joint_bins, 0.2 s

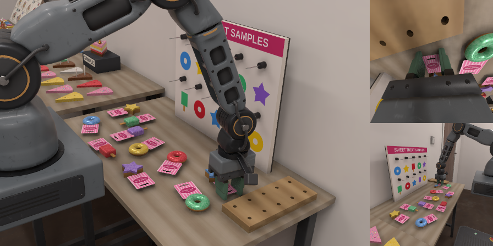R joints 15 57 100 0 23 82, 490 -115 14, -1 0 -100, -99 13 1, 33. Torso joints 541. Camera -63 -700 571, 52 73 -43, 82 -57 3

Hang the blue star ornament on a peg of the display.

128 123 132 128 126 126 77 128
